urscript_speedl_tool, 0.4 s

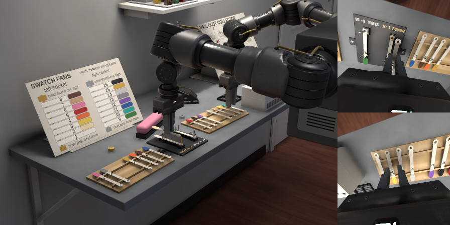R 245 688 1813, 0 100 -1, -66 -1 -75, 21. L 0 673 1518, 0 100 0, -63 0 -78, 9. Base. Camera 743, 0 37 93, 100 0 0

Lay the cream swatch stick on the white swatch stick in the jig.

speedl(in_tool([0.001, -0.015, 0.007, 0.00, 0.00, 0.00]), a=5) # right
rq_move(206) # right
speedl(in_tool([0.000, 0.000, 0.000, 0.00, 0.00, 0.00]), a=5) # left
rq_move(254) # left
set_base([0.000, 0.000, 0.000])
